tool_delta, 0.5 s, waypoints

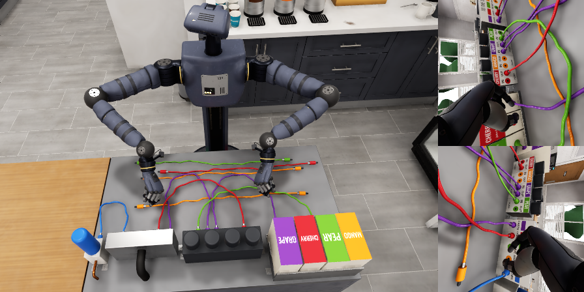R -315 1075 550, -46 75 -48, 79 9 -61, 6, tips 15 31 125, 15 62 125, 7 43 74, -10 40 66, -21 39 60. L 198 1076 589, 50 75 -44, 74 -9 67, 6, tips 15 -32 124, 15 -62 125, 7 -43 74, -10 -40 66, -21 -39 59. Base. Camera 2052, -1 79 62, 100 2 0

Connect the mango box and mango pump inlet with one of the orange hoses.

R518464512539498553501t500499500i500500500m500500500r500500500l500500500 L491597543463499449501t500500500i500499499m500500500r500500500l499500500 B500500500
